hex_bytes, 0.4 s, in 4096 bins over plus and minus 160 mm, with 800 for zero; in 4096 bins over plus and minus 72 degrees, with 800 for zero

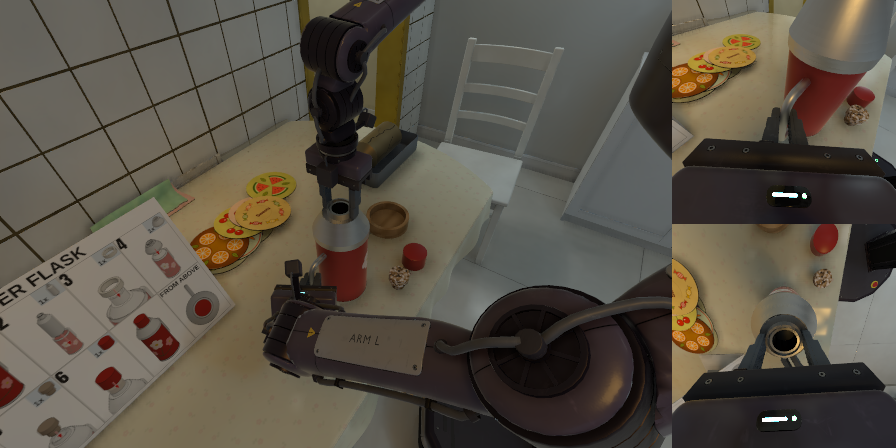R -10 435 499, 0 100 0, 83 0 -55, 51. L -71 562 420, 6 47 88, 100 0 -6, 11. Base. Camera 689, -3 70 72, 100 4 0

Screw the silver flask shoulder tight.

7FD8057F880380196C9FC800800800800800800FFF800800800
